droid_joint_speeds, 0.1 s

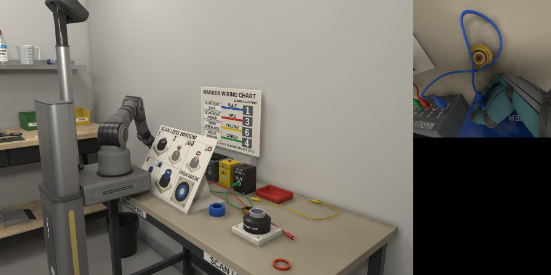R joints -42 62 7 73 -54 76 -36, 466 195 46, 41 -91 -7, 4 10 -99, 9, tips 14 23 90, 15 54 92, 5 37 56. Torso joints 595. Base. Camera -477 -1249 531, 62 75 -21, 77 -64 0

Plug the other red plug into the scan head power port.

[0.00, -0.63, 0.12, 0.42, 0.12, -0.05, 0.10, 0.88, 0.000, 0.000, 0.000, 0.000, 0.000, 0.000, 0.000, 0.001, 0.012, 0.001, 0.000, 0.000, 0.00]
